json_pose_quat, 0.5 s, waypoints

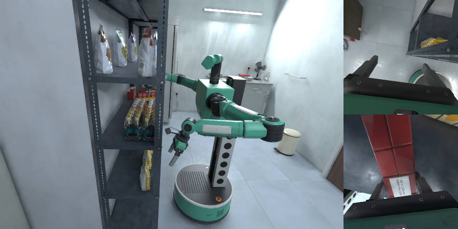R 594 -510 1003, 1 0 -100, 46 -89 1, 65. L 397 530 950, 39 0 -92, -1 -100 -1, 110. Base. Camera 474 1302 1518, -8 -92 -38, -100 6 6
{"right": {"position": [0.594, -0.510, 1.003], "rotation": [0.002, 0.972, 0.234, 0.002], "gripper": 0.065}, "left": {"position": [0.397, 0.530, 0.950], "rotation": [0.003, -0.980, 0.004, -0.199], "gripper": 0.110}, "base": [0.000, 0.000, 0.000]}

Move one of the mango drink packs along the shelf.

{"right": {"position": [0.594, -0.509, 1.012], "rotation": [0.003, 0.972, 0.234, 0.004], "gripper": 0.055}}
